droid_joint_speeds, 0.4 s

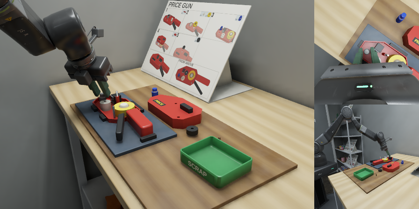R joints -42 55 67 -20 34 -142, 659 400 57, 44 14 -88, 31 -95 0, 23. Torso joints 461. Camera 177 -204 347, 70 58 -41, 62 -78 -5

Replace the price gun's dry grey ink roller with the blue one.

[0.00, -0.01, -0.01, 0.01, 0.02, -0.01, 1.00, 0.000]
